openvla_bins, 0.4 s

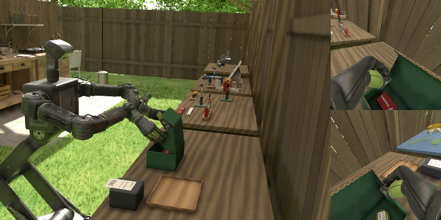R -11 129 1626, 72 61 34, 28 19 -94, 1, tips 18 39 124, 21 57 127, 4 52 124, -12 52 121, -28 49 109. L 26 87 1807, 59 76 -29, -65 23 -72, 4, tips 17 -39 124, 21 -62 128, 4 -54 125, -12 -50 121, -28 -50 110. Base. Camera 1514, 5 -97 -25

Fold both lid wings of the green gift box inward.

112 142 134 121 136 100 0 128 128 128 128 128 128 128 128 128 128 128 128 128 128 128 113 143 136 122 135 100 0 128 128 128 128 128 128 128 128 128 128 128 128 128 128 128 128 128 128
